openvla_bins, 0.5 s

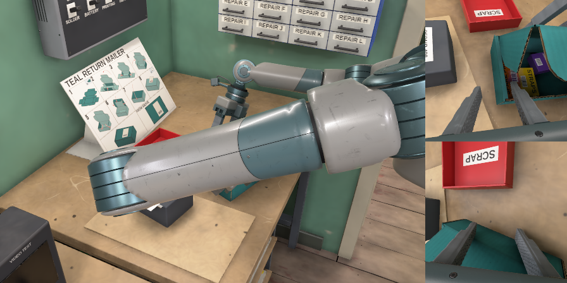R 12 23 1303, -34 92 21, 54 1 84, 76. L 30 113 1128, -26 35 90, 67 -61 43, 57. Base. Camera 794, 2 -83 -56

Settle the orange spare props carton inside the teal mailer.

128 128 128 128 128 128 151 122 139 153 128 128 128 113 128 128 128
